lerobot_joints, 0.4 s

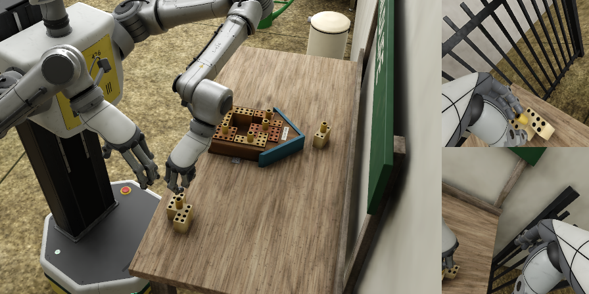R joints 88 77 -43 114 -94 97 -123, 515 -226 311, 0 0 -100, 100 0 0, 104, tips 9 -10 133, 25 112 135, 7 113 135, -11 113 131. L joints 104 45 -91 117 108 -36 -6, 517 -72 114, -1 1 -100, 5 100 1, 26, tips 15 -30 135, 26 -72 135, 7 -71 135, -11 -43 71. Torso joints 618. Camera 1049 -650 994, -42 58 -70, 82 58 -1
{"right_j1.pos": 88.0, "right_j2.pos": 76.8, "right_j3.pos": -43.4, "right_j4.pos": 114.0, "right_j5.pos": -94.1, "right_j6.pos": 97.1, "right_j7.pos": -123.2, "right_grip.pos": 100, "right_thumb_x.pos": 8.8, "right_thumb_y.pos": -9.9, "right_thumb_z.pos": 133.1, "right_index_x.pos": 24.9, "right_index_y.pos": 112.2, "right_index_z.pos": 134.9, "right_middle_x.pos": 6.5, "right_middle_y.pos": 112.7, "right_middle_z.pos": 135.3, "right_ring_x.pos": -11.4, "right_ring_y.pos": 113.1, "right_ring_z.pos": 131.3, "left_j1.pos": 104.0, "left_j2.pos": 44.9, "left_j3.pos": -90.6, "left_j4.pos": 117.0, "left_j5.pos": 107.8, "left_j6.pos": -35.8, "left_j7.pos": -5.9, "left_grip.pos": 25, "left_thumb_x.pos": 15.1, "left_thumb_y.pos": -29.8, "left_thumb_z.pos": 134.5, "left_index_x.pos": 26.1, "left_index_y.pos": -72.0, "left_index_z.pos": 135.3, "left_middle_x.pos": 6.6, "left_middle_y.pos": -71.4, "left_middle_z.pos": 135.1, "left_ring_x.pos": -10.6, "left_ring_y.pos": -43.0, "left_ring_z.pos": 71.1, "t1.pos": 618.3}

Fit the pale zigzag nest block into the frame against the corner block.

{"right_j1.pos": 88.1, "right_j2.pos": 76.7, "right_j3.pos": -43.4, "right_j4.pos": 113.9, "right_j5.pos": -94.1, "right_j6.pos": 97.2, "right_j7.pos": -123.2, "right_grip.pos": 100, "right_thumb_x.pos": 8.8, "right_thumb_y.pos": -9.9, "right_thumb_z.pos": 133.1, "right_index_x.pos": 24.9, "right_index_y.pos": 112.2, "right_index_z.pos": 134.9, "right_middle_x.pos": 6.5, "right_middle_y.pos": 112.7, "right_middle_z.pos": 135.4, "right_ring_x.pos": -11.4, "right_ring_y.pos": 113.0, "right_ring_z.pos": 131.4, "left_j1.pos": 105.0, "left_j2.pos": 40.2, "left_j3.pos": -93.5, "left_j4.pos": 114.4, "left_j5.pos": 102.9, "left_j6.pos": -32.3, "left_j7.pos": 0.6, "left_grip.pos": 25, "left_thumb_x.pos": 14.8, "left_thumb_y.pos": -29.8, "left_thumb_z.pos": 134.5, "left_index_x.pos": 26.0, "left_index_y.pos": -72.0, "left_index_z.pos": 135.3, "left_middle_x.pos": 6.6, "left_middle_y.pos": -71.1, "left_middle_z.pos": 135.1, "left_ring_x.pos": -10.6, "left_ring_y.pos": -43.1, "left_ring_z.pos": 71.1, "t1.pos": 618.0}
